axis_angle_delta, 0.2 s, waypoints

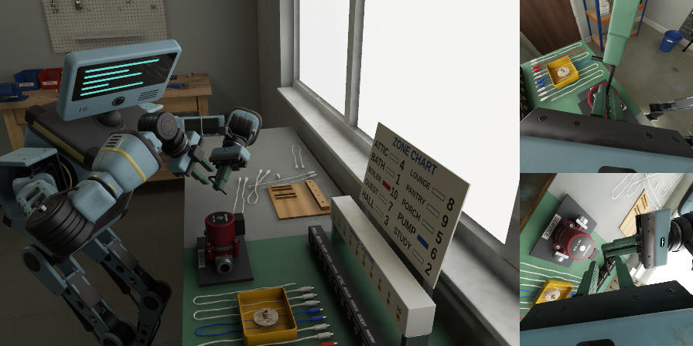R 478 -55 278, 27 55 -79, 1 82 57, 30. L 490 -16 228, -1 -82 -58, -96 18 -23, 4. Base. Camera 997 -986 737, -33 85 -40, 94 35 -4

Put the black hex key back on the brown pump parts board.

right position: -0.7 -1.6 2.3; rotation: -0.63 0.64 0.44 0.1
left position: 0.0 1.1 -0.4; rotation: 0.72 0.32 0.62 2.0; gripper: 0.0
base: 0.0 0.0 0.0
